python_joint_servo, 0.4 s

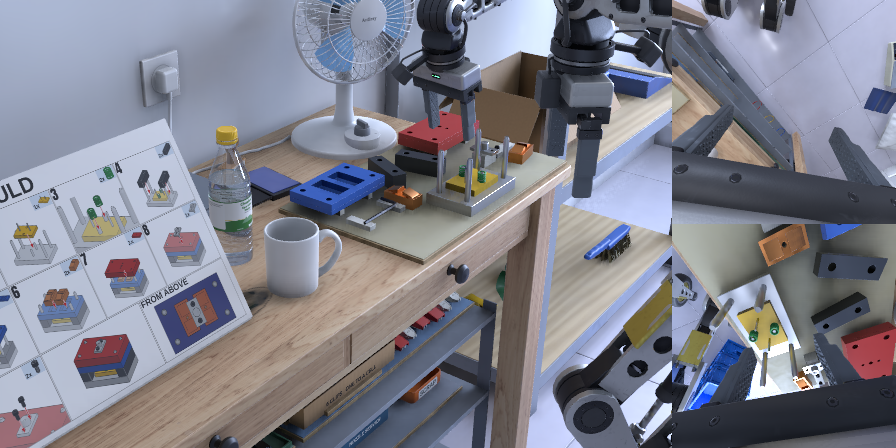R joints 102 57 -103 108 -83 98 9, 392 -284 135, -16 -14 -98, 65 -76 0, 66. L joints -24 131 46 119 129 -84 52, 339 220 282, 0 0 -100, 0 100 0, 110. Torso joints 332. Base. Camera 668 1279 754, -5 -89 -46, -100 5 0
right.servo_j([1.783, 1.002, -1.791, 1.887, -1.443, 1.704, 0.163])
right.gripper.move(0.066)
left.servo_j([-0.425, 2.293, 0.809, 2.074, 2.255, -1.463, 0.904])
left.gripper.move(0.110)
torso.move(0.332)
base.move(0.000, 0.000, 0.000)

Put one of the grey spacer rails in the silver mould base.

right.servo_j([1.710, 1.009, -1.741, 1.562, -1.498, 1.526, 0.082])
right.gripper.move(0.106)
